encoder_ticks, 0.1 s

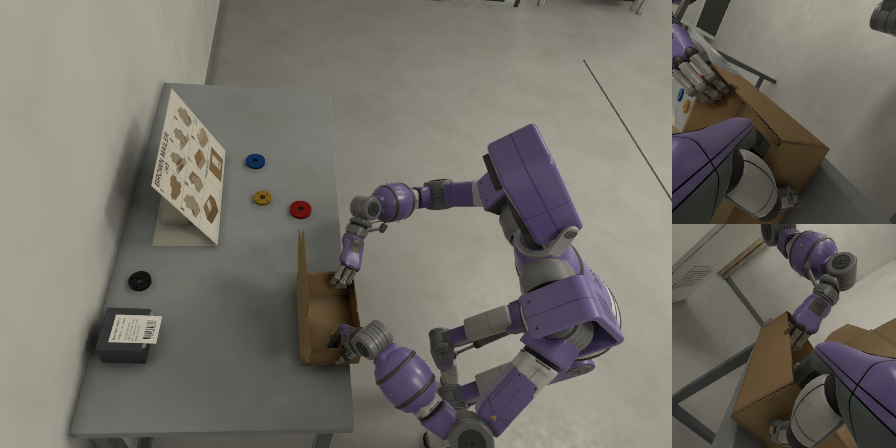R joints 52 40 -24 106 82 -60 -68, 510 -109 826, 39 25 -89, 3 96 29, 19, tips 15 33 123, 21 66 125, 4 67 125, -12 68 122. L joints 72 38 -47 106 59 -78 -57, 524 124 812, 40 24 -89, 8 95 29, 3, tips 16 -39 123, 20 -59 125, 4 -56 124, -12 -51 121. Torso joints 374. Base. Camera 684 690 2054, -11 -63 -77, -99 4 11
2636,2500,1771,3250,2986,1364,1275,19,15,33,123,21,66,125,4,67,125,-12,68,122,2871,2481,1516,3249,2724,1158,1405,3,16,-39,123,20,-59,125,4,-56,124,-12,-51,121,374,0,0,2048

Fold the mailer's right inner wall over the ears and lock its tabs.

2600,2490,1812,3221,3074,1385,1205,4,16,44,120,21,61,124,4,63,124,-12,64,121,2870,2481,1513,3248,2721,1157,1406,0,18,-76,102,20,-35,115,5,-46,119,-12,-49,120,374,0,0,2048
